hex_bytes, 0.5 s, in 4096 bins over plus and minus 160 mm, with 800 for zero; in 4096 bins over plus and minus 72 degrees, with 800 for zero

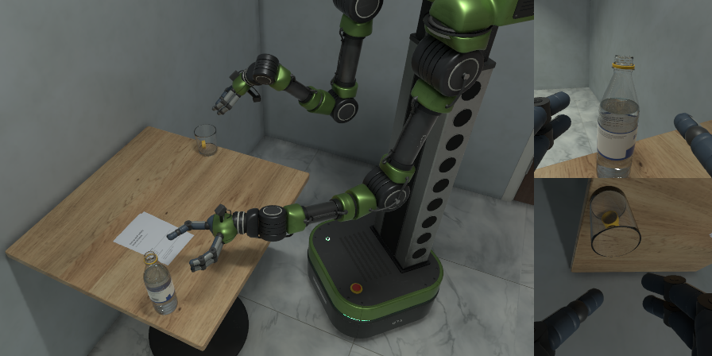R -192 841 1294, -74 67 -11, 3 -13 -99, 35, tips 0 -27 145, 12 25 146, -12 25 146. L -232 867 693, -79 1 -61, -61 0 79, 96, tips 0 57 145, 12 -56 146, -12 -56 146. Camera 1031, -2 67 74, 100 3 0

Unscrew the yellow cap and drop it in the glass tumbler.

7FA803806800800800B938008008008008008008008008007FB8028068008008003D4800800800800800800800800800
